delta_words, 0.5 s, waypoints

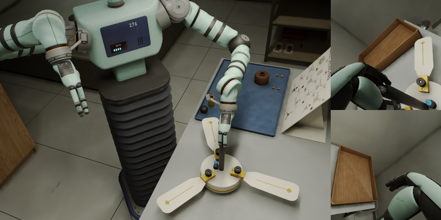R -280 527 639, 0 100 0, 38 0 -93, 81, tips 13 -10 103, 18 89 104, 3 90 105. L 131 894 790, 0 100 1, 19 -1 98, 30, tips 13 -18 104, 18 -61 105, 3 -60 105. Base. Camera 1938, -6 67 74, 100 10 0

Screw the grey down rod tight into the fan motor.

R left 1 near 1 tipaway 0 L near 1 tipnear 1 ccw 59 close 13t499493500i500508500m500508500 B500500500
